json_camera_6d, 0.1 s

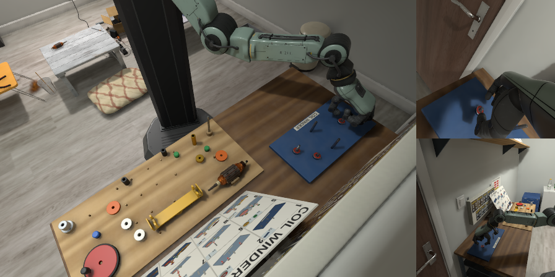R 465 -70 766, 5 54 84, 81 47 -35, 22, tips 23 28 136, 23 88 141, 8 51 99, -13 49 79. Base. Camera 673, -5 -54 -84
{"arm": {"position": [0.465, -0.070, 0.766], "rotation": [0.589, -0.697, 0.408, 0.806, 0.475, -0.353], "gripper": 0.022, "thumb": [0.023, 0.028, 0.136], "index": [0.023, 0.088, 0.141], "middle": [0.008, 0.051, 0.099], "ring": [-0.013, 0.049, 0.079]}, "base": [0.000, 0.000, 0.000]}

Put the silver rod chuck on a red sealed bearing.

{"arm": {"position": [0.465, -0.070, 0.766], "rotation": [0.589, -0.697, 0.408, 0.806, 0.475, -0.353], "gripper": 0.097, "thumb": [0.024, -0.008, 0.149], "index": [0.028, 0.124, 0.150], "middle": [0.008, 0.116, 0.150], "ring": [-0.013, 0.049, 0.079]}, "base": [0.000, 0.000, 0.000]}
